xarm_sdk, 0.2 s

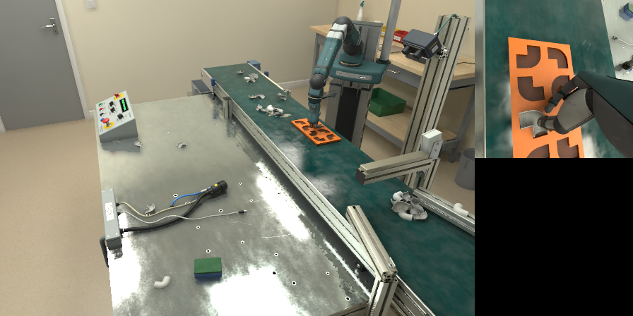R 652 -9 928, -48 -4 -88, 87 5 -48, 4, tips 18 23 125, 21 45 120, 5 40 64. Base. Camera 2286 436 1774, -74 -41 -53, -48 88 0
arm.set_servo_cartesian([652.0, -9.3, 927.5, -151.2, 0.8, 93.8])
arm.set_gripper_position(38)
arm.move_thumb(18.3, 23.4, 125.0)
arm.move_index(20.6, 45.2, 119.9)
arm.move_middle(5.3, 40.2, 64.1)
base.move(0.0, 0.0, 0.0)

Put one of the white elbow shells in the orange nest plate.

arm.set_servo_cartesian([644.9, -9.4, 941.7, -149.4, 0.6, 93.8])
arm.set_gripper_position(31)
arm.move_thumb(18.5, 24.2, 125.0)
arm.move_middle(5.4, 40.2, 64.0)
